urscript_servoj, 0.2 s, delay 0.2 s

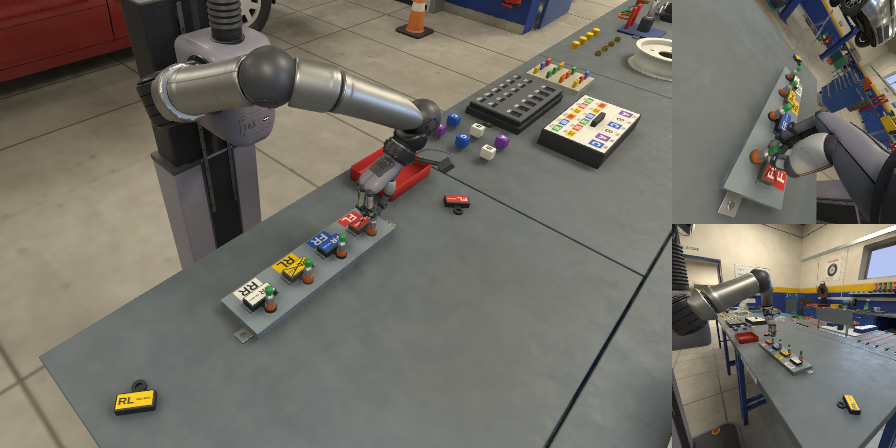R joints 118 -4 56 79 121 102 -11, 450 22 925, 0 0 -100, -23 -97 0, 4, tips 13 29 104, 21 46 105, 5 45 105, -8 35 47. Torso joints 713. Base. Camera 852 -548 1524, -49 55 -68, 72 69 4
servoj([2.0672, -0.0615, 0.9808, 1.3707, 2.1082, 1.7866, -0.1982])
rq_move(241)
set_thumb([0.013, 0.029, 0.104])
set_index([0.021, 0.046, 0.105])
set_middle([0.005, 0.045, 0.105])
set_ring([-0.008, 0.035, 0.047])
set_torso([0.713])
set_base([0.000, 0.000, 0.0000])

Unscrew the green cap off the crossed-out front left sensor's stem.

servoj([2.1996, 0.1084, 1.0191, 1.8445, 1.6361, 1.4730, -0.7541])
rq_move(255)
set_thumb([0.013, 0.038, 0.101])
set_index([0.019, 0.040, 0.104])
set_middle([0.005, 0.041, 0.103])
set_ring([-0.008, 0.036, 0.046])
set_base([0.000, 0.000, 0.0001])
